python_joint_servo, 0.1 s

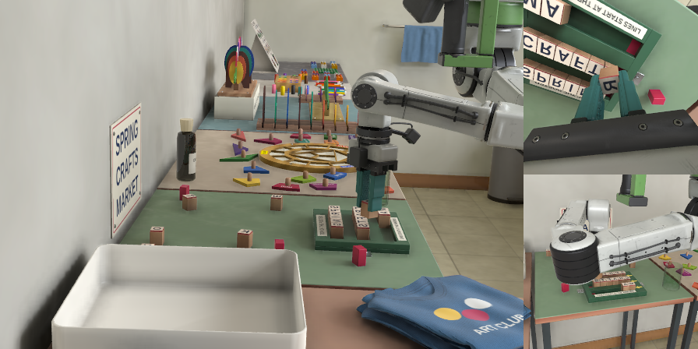R joints -102 80 87 122 -83 -98 -54, 588 234 86, 0 0 -100, -57 82 0, 24. Torso joints 326. Base. Camera 769 1767 508, 2 -97 -24, -100 -3 3
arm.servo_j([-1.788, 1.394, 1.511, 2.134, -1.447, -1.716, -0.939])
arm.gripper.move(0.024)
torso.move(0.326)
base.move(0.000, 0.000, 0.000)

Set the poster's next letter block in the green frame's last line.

arm.servo_j([-1.799, 1.359, 1.515, 2.250, -1.436, -1.749, -1.495])
arm.gripper.move(0.000)
torso.move(0.325)
